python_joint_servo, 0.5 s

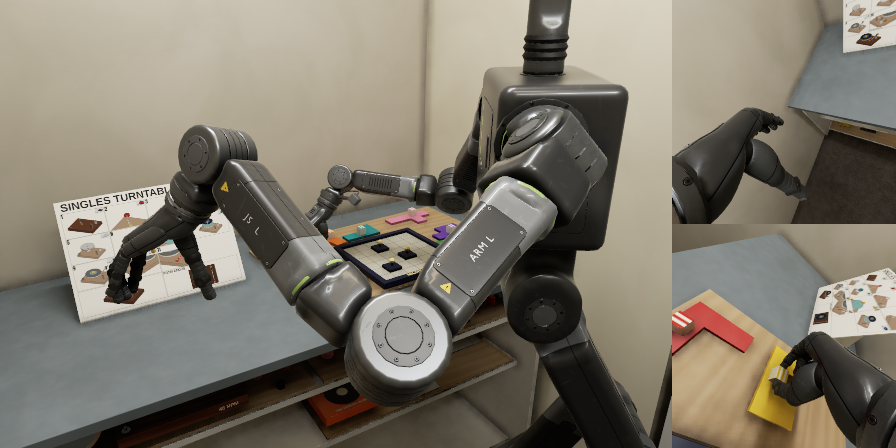R joints 14 35 -1 81 60 -69 -47, 470 -367 64, 1 0 -100, 78 62 1, 8, tips 15 29 124, 15 61 125, 6 44 69, -10 40 60, -21 40 55. L joints 49 49 -27 105 49 -92 30, 515 313 331, 0 0 -100, -100 0 0, 96, tips 15 12 123, 21 -106 124, 4 -106 125, -13 -107 122, -28 -104 102. Torso joints 397. Base. Camera 164 901 680, 17 -91 -38, -98 -17 -4
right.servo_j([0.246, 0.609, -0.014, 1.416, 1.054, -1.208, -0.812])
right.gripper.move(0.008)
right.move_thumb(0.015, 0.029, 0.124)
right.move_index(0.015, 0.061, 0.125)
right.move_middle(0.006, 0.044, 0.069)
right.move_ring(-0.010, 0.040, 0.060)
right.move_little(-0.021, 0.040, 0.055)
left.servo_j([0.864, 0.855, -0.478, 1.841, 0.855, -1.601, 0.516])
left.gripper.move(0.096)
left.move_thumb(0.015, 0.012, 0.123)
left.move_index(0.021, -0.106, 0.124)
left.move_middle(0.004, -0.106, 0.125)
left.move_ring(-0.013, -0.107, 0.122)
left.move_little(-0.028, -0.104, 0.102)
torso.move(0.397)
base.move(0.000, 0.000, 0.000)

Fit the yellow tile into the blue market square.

right.servo_j([-0.057, 0.532, 0.171, 1.900, 0.640, -1.235, -0.133])
right.gripper.move(0.000)
right.move_thumb(0.016, 0.043, 0.120)
right.move_index(0.017, 0.048, 0.121)
right.move_middle(0.007, 0.044, 0.063)
right.move_ring(-0.009, 0.041, 0.057)
right.move_little(-0.021, 0.041, 0.052)
